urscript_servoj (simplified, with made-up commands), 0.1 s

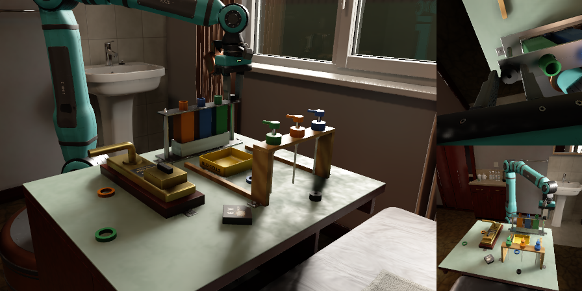R joints -39 -8 111 0 77 -137, 456 315 152, 0 0 -100, -7 -100 0, 35. Camera 1263 -513 386, -68 65 -33, 69 73 1
servoj([-0.6729, -0.1463, 1.9412, 0.0006, 1.3434, -2.3961])
rq_move(174)

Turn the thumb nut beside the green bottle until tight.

servoj([-0.6727, -0.1458, 1.9412, 0.0010, 1.3448, -2.8063])
